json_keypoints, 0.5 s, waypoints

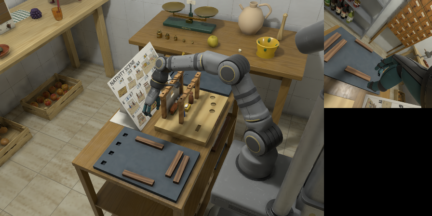R 526 -37 205, 1 -10 -99, 28 95 -9, 38, tips 13 14 105, 18 64 106, 3 65 106. Base. Camera 36 748 1052, 37 -65 -67, -89 -46 -5
{"arm": {"points": [524.7, -25.0, 324.7, 518.1, -64.6, 208.0, 534.6, -9.5, 202.7], "thumb": [12.8, 14.1, 104.7], "index": [17.6, 64.3, 105.9], "middle": [2.9, 64.7, 105.5]}, "base": [0.0, 0.0, 0.000]}

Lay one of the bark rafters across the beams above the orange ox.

{"arm": {"points": [538.0, 16.1, 204.0, 538.6, -25.5, 87.8, 538.3, 31.9, 81.6], "thumb": [13.0, 13.3, 104.7], "middle": [2.9, 64.8, 105.5]}, "base": [0.0, 0.5, 0.000]}
